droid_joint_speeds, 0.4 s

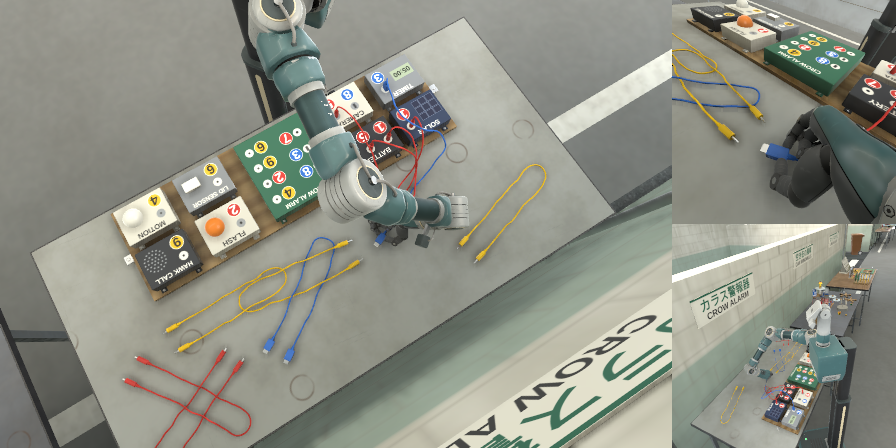R joints 79 44 -124 75 -77 91 52, 397 -356 14, -10 -45 -89, -97 23 0, 5, tips 18 32 107, 18 60 109, 6 44 65, -10 40 58, -21 40 53. Torso joints 791. Base. Camera 389 -635 1187, -9 22 -97, 91 40 0

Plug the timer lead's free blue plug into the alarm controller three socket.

[0.24, 0.63, 0.27, 0.50, 0.26, -0.06, -0.58, 1.00, 0.002, 0.010, -0.005, 0.003, -0.010, -0.005, 0.000, 0.003, -0.002, -0.002, 0.005, -0.004, 0.000, 0.000, 0.000, 0.000, 0.000, 0.000, 0.000]
